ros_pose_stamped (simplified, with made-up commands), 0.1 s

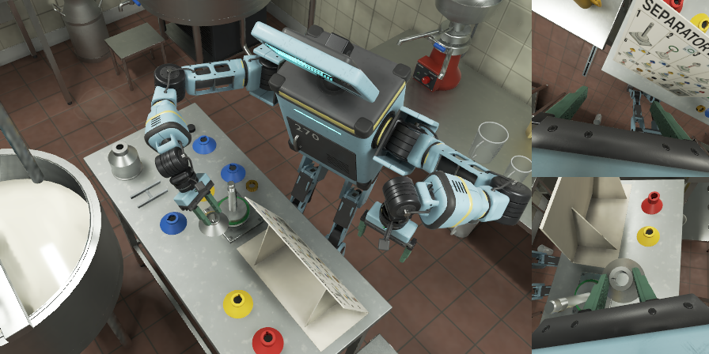R 522 -103 202, -6 57 -82, 100 10 0, 42. L 380 360 333, 0 0 -100, 0 -100 0, 110. Base. Camera 1051 489 1411, -49 -36 -79, -61 79 1
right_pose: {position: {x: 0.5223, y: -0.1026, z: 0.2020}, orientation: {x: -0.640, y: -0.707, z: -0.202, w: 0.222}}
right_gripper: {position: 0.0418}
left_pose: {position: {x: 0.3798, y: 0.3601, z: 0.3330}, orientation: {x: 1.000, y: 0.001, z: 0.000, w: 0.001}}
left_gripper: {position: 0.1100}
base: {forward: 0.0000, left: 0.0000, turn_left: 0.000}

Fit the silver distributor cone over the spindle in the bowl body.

right_pose: {position: {x: 0.4924, y: -0.1102, z: 0.2410}, orientation: {x: -0.686, y: -0.663, z: -0.214, w: 0.212}}
right_gripper: {position: 0.0296}
left_pose: {position: {x: 0.3800, y: 0.3599, z: 0.3335}, orientation: {x: 1.000, y: 0.001, z: 0.000, w: 0.000}}
